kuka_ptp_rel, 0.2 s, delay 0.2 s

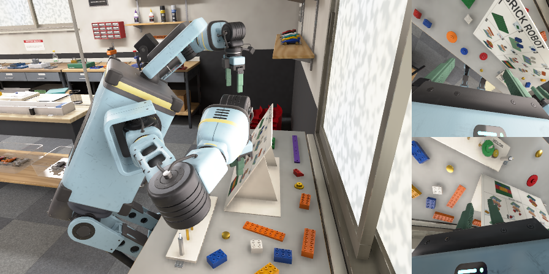R joints 128 88 -77 140 108 -91 48, 333 -324 199, 9 19 -98, -10 98 18, 33. L joints 153 15 -90 84 -60 101 -108, 472 35 356, 0 0 -100, 0 -100 0, 110. Torso joints 344. Base. Camera 46 -1022 638, 25 88 -41, 96 -29 -5

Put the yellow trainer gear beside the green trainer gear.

R: PTP_REL {A1 -1.92, A2 -1.23, A3 0.03, A4 -7.88, A5 0.00, A6 1.47, A7 7.61}
L: PTP_REL {A1 0.03, A2 0.01, A3 0.02, A4 0.07, A5 0.02, A6 -0.01, A7 0.06}
